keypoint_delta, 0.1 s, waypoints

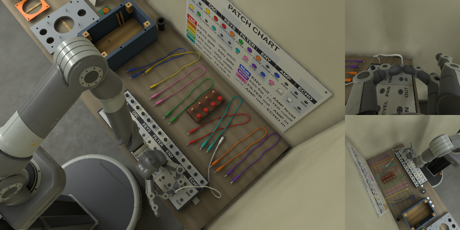R -9 1081 71, 63 28 -72, -75 1 -66, 3, tips 0 -16 158, 30 94 177, 0 10 161, -30 92 177. Base. Camera 1184, -2 95 32, 100 2 0

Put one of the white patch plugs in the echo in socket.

R496519504499493496506493502t500510493i500500500m500487492r500500500 B500500501
